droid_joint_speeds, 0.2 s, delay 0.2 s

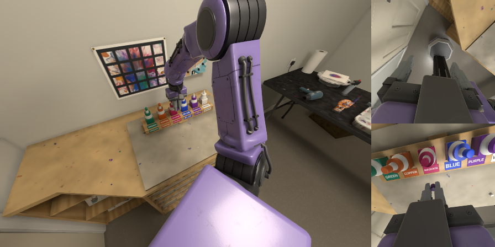R joints 157 11 -24 104 16 -58 12, 453 -439 1028, 0 0 -100, -40 -92 -1, 12. L joints 156 53 62 114 -1 -125 101, 360 201 1229, 0 0 -100, 0 -100 0, 94. Torso joints 765. Base. Head -52 48. Camera 98 -62 1479, 41 -52 -75, -79 -62 0

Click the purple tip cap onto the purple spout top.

[-0.11, 0.42, -0.22, -0.71, 0.01, -0.46, -0.18, 1.00, 0.00, 0.00, 0.00, 0.00, 0.00, 0.00, 0.00, 0.00, 0.000, 0.000, 0.000, 0.00, 0.00, 0.00]
